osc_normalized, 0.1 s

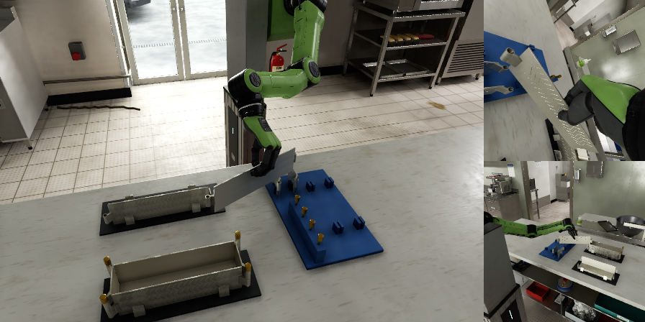R -349 -680 186, -36 -19 -91, 45 -89 1, 0, tips 16 41 124, 20 54 125, 5 53 125, -13 51 121. Base. Camera -635 -1283 712, 30 75 -60, 93 -37 0

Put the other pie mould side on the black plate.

[0.000, 0.000, 0.000, 0.000, 0.000, 0.000, 1.00, 0.000, 0.000, 0.000, 0.000, 0.000, 0.000, 0.000, 0.000, 0.000, 0.000, 0.000, 0.000, 0.000, 0.000, -0.090]
